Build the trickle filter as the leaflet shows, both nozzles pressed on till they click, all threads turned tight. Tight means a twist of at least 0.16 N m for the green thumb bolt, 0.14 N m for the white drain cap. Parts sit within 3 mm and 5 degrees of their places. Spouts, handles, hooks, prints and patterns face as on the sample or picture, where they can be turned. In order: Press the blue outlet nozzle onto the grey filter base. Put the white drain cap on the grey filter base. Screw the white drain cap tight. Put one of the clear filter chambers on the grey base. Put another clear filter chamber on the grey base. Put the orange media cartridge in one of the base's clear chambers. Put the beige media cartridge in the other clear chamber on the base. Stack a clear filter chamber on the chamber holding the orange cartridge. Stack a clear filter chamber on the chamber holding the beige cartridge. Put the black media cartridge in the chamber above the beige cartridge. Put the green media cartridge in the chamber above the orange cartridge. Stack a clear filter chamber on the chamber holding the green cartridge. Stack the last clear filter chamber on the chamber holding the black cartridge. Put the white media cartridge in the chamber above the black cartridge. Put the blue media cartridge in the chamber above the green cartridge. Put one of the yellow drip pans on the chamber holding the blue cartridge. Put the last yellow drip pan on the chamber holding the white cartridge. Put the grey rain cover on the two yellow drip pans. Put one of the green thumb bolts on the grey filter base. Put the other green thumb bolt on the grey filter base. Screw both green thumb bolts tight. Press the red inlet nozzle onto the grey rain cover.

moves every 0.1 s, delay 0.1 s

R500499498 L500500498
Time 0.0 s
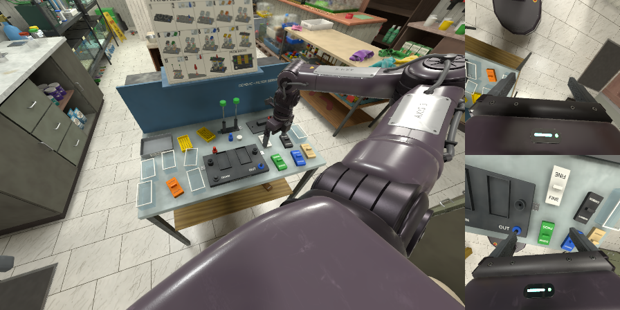C553 R546634370500600500580500559110e593542318 L395582242500600500420500441110e408502166 E464552

R500496498 L500497498
R500490499e498490501 L500491498e499491502
R500483498e498481501 L500483499e499482502
R501476498e499477501 L500477498e500478502
R501474498e499478500 L500475498e502478502
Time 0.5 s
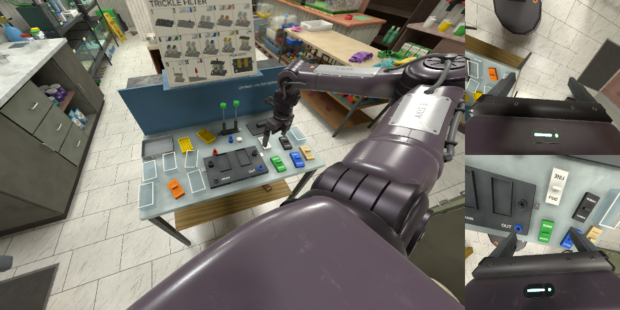C553 R546634370500600500580500560110e593542318 L395581242500600500420500441110e408502166 E464552

R500477498e499479501 L500478498e501479502
R500479498e498478501 L500480499e500479502
R500480499e498478501 L500481499e499480502
R500481499e498479501 L500482498e499481502
R501481498e498479501 L500482498e499481502
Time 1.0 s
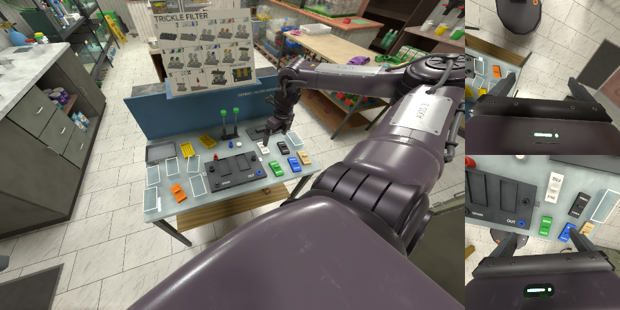C553 R546633370500600500580500559110e593542318 L396580242500600500420500441110e409502166 E464552

R500484498e498479502 L500485498e497482502
R500491498e497484502 L500492498e496487502
hold
hold
hold
